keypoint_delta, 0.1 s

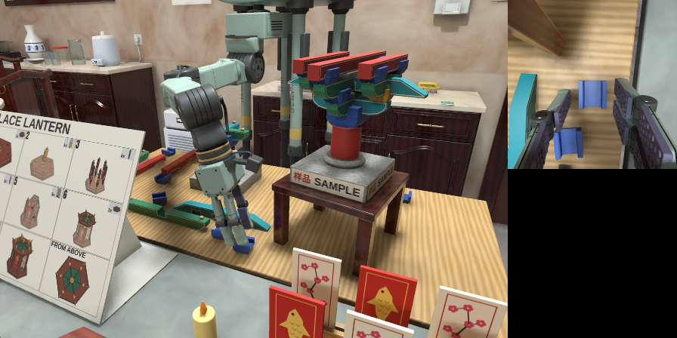R -32 372 580, 28 96 -10, -34 0 -94, 47. Base. Camera 421, -1 39 92, 100 2 0

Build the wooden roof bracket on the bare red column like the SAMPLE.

R500518500
